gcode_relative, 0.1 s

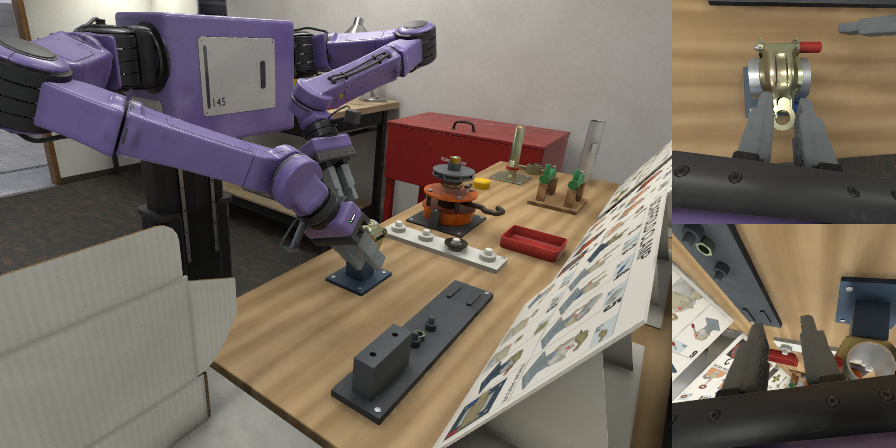R 521 -76 110, 33 57 -76, -93 6 -36, 32. L 392 28 164, 56 -12 -82, -21 -98 0, 22. Base. Camera 885 -646 460, -56 73 -39, 79 62 4

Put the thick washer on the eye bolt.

T1 G91 G1 X14.2 Y-2.8 Z-3.0 A-2.0 B2.8 C-2.0 S31.7
T2 G91 G1 X0.0 Y0.0 Z0.0 A0.0 B0.0 C0.0 S0.0
